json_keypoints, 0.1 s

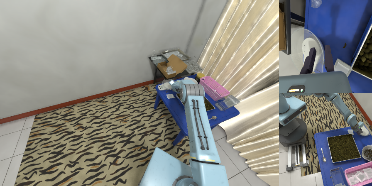R 790 268 53, 64 12 -76, -27 -89 -36, 26. Base. Camera 7 223 813, 56 32 -77, 50 -87 0
{"arm": {"points": [713.6, 253.8, 144.8, 796.1, 288.2, 61.4, 783.7, 247.1, 44.9]}, "base": [0.0, 0.0, 0.000]}

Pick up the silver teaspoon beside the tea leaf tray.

{"arm": {"points": [709.7, 252.7, 151.4, 792.2, 287.2, 68.0, 779.8, 246.1, 51.5]}, "base": [0.0, 0.2, 0.000]}
